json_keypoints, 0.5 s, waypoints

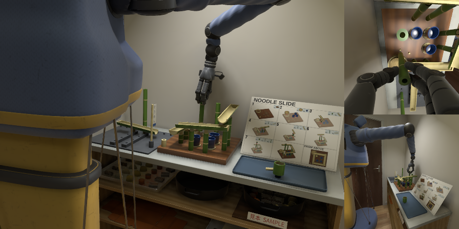R 808 -303 1031, -3 13 -99, -96 26 6, 9, tips 0 -16 176, 15 16 178, -15 16 177. Base. Camera -751 -500 1341, 94 22 -24, 23 -97 3
{"arm": {"points": [811.4, -319.0, 1149.8, 821.8, -307.1, 1030.0, 793.7, -299.5, 1031.8], "thumb": [0.0, -15.7, 175.6], "index": [15.2, 15.7, 177.6], "middle": [-15.2, 16.2, 177.1]}, "base": [0.0, 0.0, 0.000]}

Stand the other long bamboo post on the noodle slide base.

{"arm": {"points": [808.5, -334.8, 1142.8, 814.6, -321.7, 1023.2, 795.0, -316.4, 1024.5], "thumb": [0.0, 2.3, 167.5], "index": [15.2, -0.1, 170.8], "middle": [-15.2, 1.4, 171.1]}}
